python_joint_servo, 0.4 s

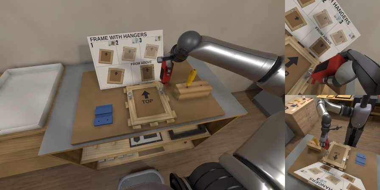R joints 138 61 53 109 -93 -64 51, 521 -215 222, -2 3 -100, 100 -7 -2, 36, tips 9 14 104, 18 61 105, 3 64 105, -10 60 102. Torso joints 763. Base. Head -12 52. Camera 124 -18 579, 60 -13 -79, -21 -98 0
arm.servo_j([2.415, 1.067, 0.923, 1.898, -1.630, -1.118, 0.884])
arm.gripper.move(0.036)
arm.move_thumb(0.009, 0.014, 0.104)
arm.move_index(0.018, 0.061, 0.105)
arm.move_middle(0.003, 0.064, 0.105)
arm.move_ring(-0.010, 0.060, 0.102)
torso.move(0.763)
base.move(0.000, 0.000, 0.000)
head.move(-0.208, 0.906)

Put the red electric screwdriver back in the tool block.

arm.servo_j([2.389, 1.123, 0.956, 1.856, -1.472, -1.032, 0.479])
arm.gripper.move(0.021)
arm.move_thumb(0.027, 0.055, 0.087)
arm.move_index(0.016, 0.041, 0.099)
arm.move_middle(0.003, 0.048, 0.099)
arm.move_ring(-0.008, 0.054, 0.100)
